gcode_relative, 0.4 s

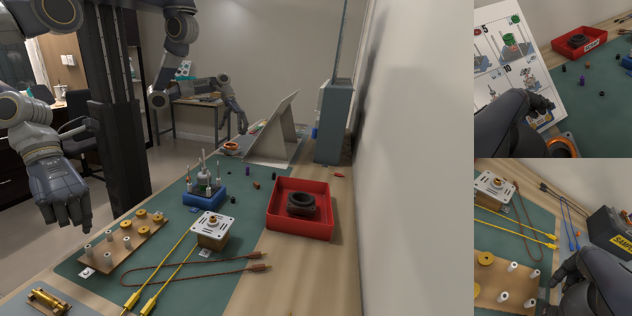R 380 -367 894, 0 0 -100, 100 -6 -1, 11, tips 15 28 124, 15 65 126, 6 43 74, -10 40 66, -22 39 60. L 248 297 916, 2 -42 -91, -100 -2 -1, 96, tips 15 9 124, 21 -102 125, 4 -102 125, -13 -103 121, -27 -101 104. Base. Camera 855 -502 1202, -53 75 -39, 81 59 2

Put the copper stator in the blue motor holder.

T1 G91 G1 X0.0 Y0.0 Z0.0 A0.0 B0.0 C0.0 S10.7
T2 G91 G1 X-1.9 Y4.2 Z-0.2 A0.2 B0.1 C0.0 S96.0
